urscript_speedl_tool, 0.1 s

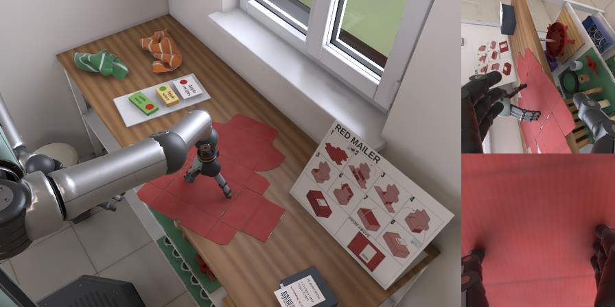R -73 1161 852, 0 100 2, -83 -1 56, 126, tips 0 -80 142, 23 78 144, 0 78 144, -23 78 144. L -350 1068 725, 88 43 -20, -42 90 9, 93, tips 0 56 145, 23 -55 147, 0 -55 147, -23 -55 147. Base. Camera 1176, 0 76 65, 100 0 0

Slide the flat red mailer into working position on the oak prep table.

speedl(in_tool([0.102, 0.024, -0.003, -0.01, -0.01, 0.34]), a=5) # right
rq_move(2) # right
set_thumb([0.000, 0.000, 0.000]) # right
set_index([0.000, 0.000, 0.000]) # right
set_middle([0.000, 0.000, 0.000]) # right
set_ring([0.000, 0.000, 0.000]) # right
speedl(in_tool([0.000, 0.000, 0.000, 0.00, 0.00, 0.00]), a=5) # left
rq_move(66) # left
set_thumb([0.000, 0.000, 0.000]) # left
set_index([0.000, 0.000, 0.000]) # left
set_middle([0.000, 0.000, 0.000]) # left
set_ring([0.000, 0.000, 0.000]) # left
set_base([0.000, 0.000, 0.00])
